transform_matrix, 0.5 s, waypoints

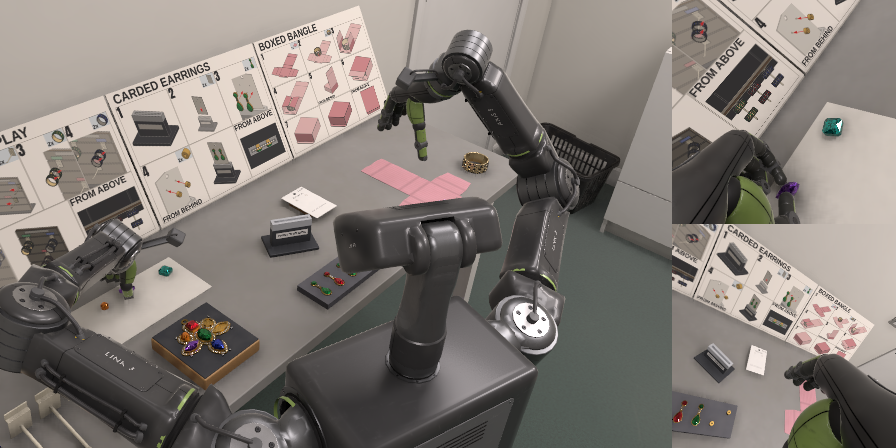R 439 -287 1173, 0 0 -100, 100 0 0, 96, tips 15 -12 123, 21 106 124, 4 106 125, -13 107 122, -28 104 102. L 612 192 866, 0 -1 -100, -99 13 -1, 2, tips 18 -34 106, 18 -57 108, 7 -43 67, -9 -40 59, -21 -40 54. Base. Camera -416 447 1790, 66 -47 -59, -53 -85 8
right matrix: 0.001 1.000 -0.001 0.439 1.000 -0.001 0.001 -0.287 0.001 -0.001 -1.000 1.173; gripper: 0.096; thumb: 0.015 -0.012 0.123; index: 0.021 0.106 0.124; middle: 0.004 0.106 0.125; ring: -0.013 0.107 0.122; little: -0.028 0.104 0.102
left matrix: -0.127 -0.992 0.004 0.612 -0.992 0.127 -0.009 0.192 0.009 -0.006 -1.000 0.866; gripper: 0.002; thumb: 0.018 -0.034 0.106; index: 0.018 -0.057 0.108; middle: 0.007 -0.043 0.067; ring: -0.009 -0.040 0.059; little: -0.021 -0.040 0.054
base: 0.000 0.000 0.000

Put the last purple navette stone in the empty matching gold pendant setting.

right matrix: 0.001 1.000 -0.001 0.439 1.000 -0.001 -0.001 -0.287 -0.001 -0.001 -1.000 1.173
left matrix: -0.126 -0.992 0.004 0.612 -0.992 0.126 -0.009 0.193 0.008 -0.005 -1.000 0.875; gripper: 0.000; thumb: 0.017 -0.036 0.105; index: 0.019 -0.053 0.106; middle: 0.007 -0.044 0.065; ring: -0.010 -0.042 0.058; little: -0.021 -0.040 0.053
